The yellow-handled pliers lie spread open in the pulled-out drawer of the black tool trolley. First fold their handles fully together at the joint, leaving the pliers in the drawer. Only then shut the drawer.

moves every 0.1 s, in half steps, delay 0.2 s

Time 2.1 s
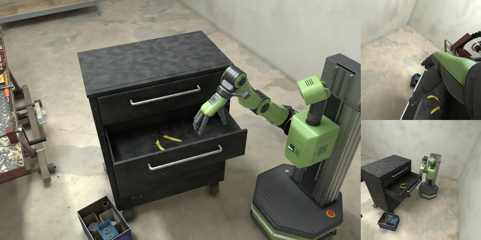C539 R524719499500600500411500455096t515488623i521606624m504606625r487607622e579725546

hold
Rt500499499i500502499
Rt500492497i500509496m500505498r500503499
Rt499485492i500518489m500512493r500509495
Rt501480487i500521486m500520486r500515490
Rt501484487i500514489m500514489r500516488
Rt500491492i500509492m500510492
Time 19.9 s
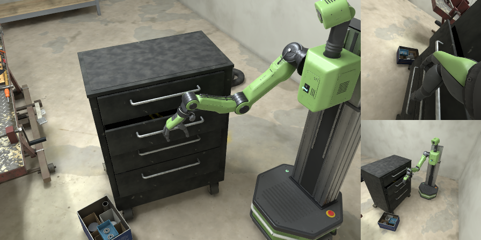C539 R486779554517598504402517498082t515498624i521595625m504595626r487596622e566750580

R485502538500510506500
R491502524499506504500
Rr501501500
R500500506500502500500
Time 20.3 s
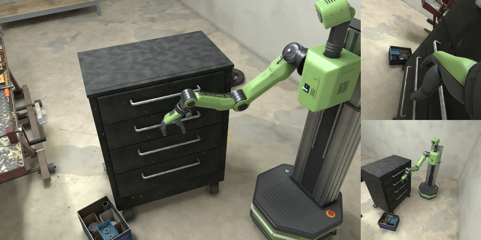C539 R482780562513599504401513506082t515498624i521595625m504595626r486595621e565750586

Rr501502501
R502500499499500498500t500496500i500504500m500504500r500505500
R512498473498492494500t500489498i500508499m500512499r499512500
R526496443499486490500t500483494i500519493m500517495r499522493
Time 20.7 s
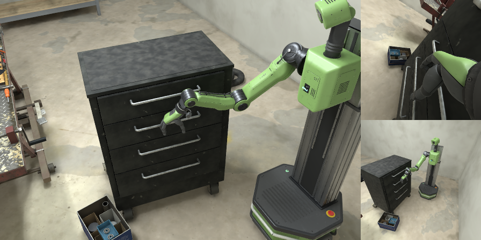C539 R482780563513599504401512507082t515498624i521595625m504595626r488596622e566750586

R535494421498480488500t500480491i500520490m500523488r500521491
R537492414498476486500t501477486i500522485m500521486r501522484
R534492422498478488500t499483488i500514490r501514489
R526494439497482490500t500490491i500511492m500509493
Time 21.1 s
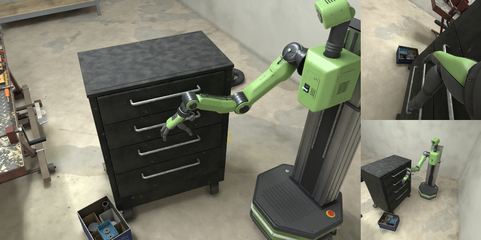C539 R487779553518598504402519498096t515481619i521613619m504614620r487616616e566750580

R516498465498490494500i500505496r500503498
Rr500501499
R501500497
hold
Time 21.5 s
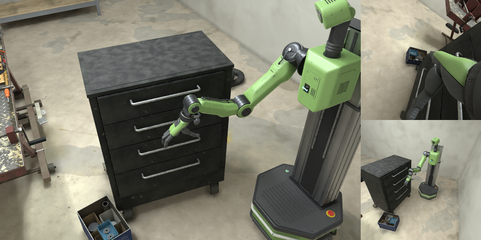C539 R493778540525597505405525484096t515464606i521629607m504630608r488631605e566749572

hold
hold
hold
hold
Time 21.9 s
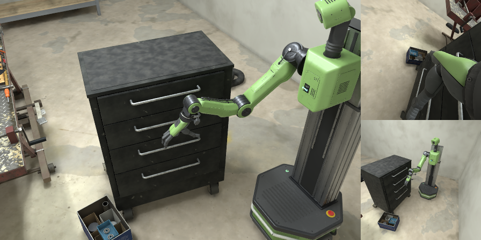C539 R493778540525597505405525484096t516464606i521630607m504630608r488631605e566749572

hold
hold
hold
hold
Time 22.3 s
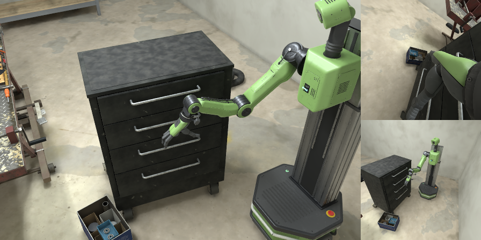C539 R493778540525597505405525485096t516464606i521630607m504630608r488631605e566749572

done
